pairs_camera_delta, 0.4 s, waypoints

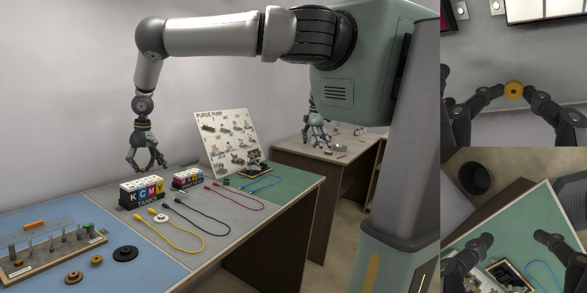R 431 -19 1265, -8 96 27, 34 28 -90, 50, tips 0 -35 145, 23 103 129, 0 33 147, -23 101 131. L -290 79 985, -8 96 27, -78 11 -62, 20, tips 0 20 144, 23 -82 143, 0 -18 146, -23 -83 143. Base. Camera 427, 7 -96 -26

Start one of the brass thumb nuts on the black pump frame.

R: position x=+0 y=+0 z=+0 grip=+1 thumb thumb_x=+0 thumb_y=+0 thumb_z=+0 index index_x=+0 index_y=+0 index_z=+0 middle middle_x=+0 middle_y=+0 middle_z=+0 ring ring_x=+0 ring_y=+2 ring_z=-2 | L: position x=+75 y=-42 z=-21 rotation rx=+0.1 ry=-7.1 rz=-2.4 grip=-15 thumb thumb_x=+0 thumb_y=-6 thumb_z=-2 index index_x=+0 index_y=+5 index_z=+2 middle middle_x=+0 middle_y=+8 middle_z=-3 ring ring_x=+0 ring_y=+4 ring_z=+2 | base forward=+0 left=+0 turn_left=+0.0
